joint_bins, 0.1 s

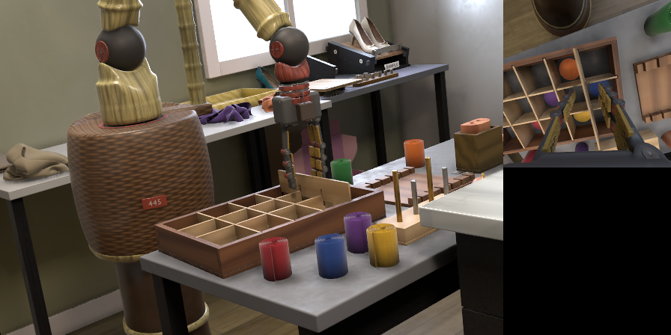R joints -31 14 51 76 0 39 22, 524 294 92, 0 0 -100, -15 99 0, 50. Torso joints 283. Camera 2051 -202 498, -95 24 -23, 27 95 -14

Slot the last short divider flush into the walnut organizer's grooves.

128 128 127 128 128 129 142 174 128
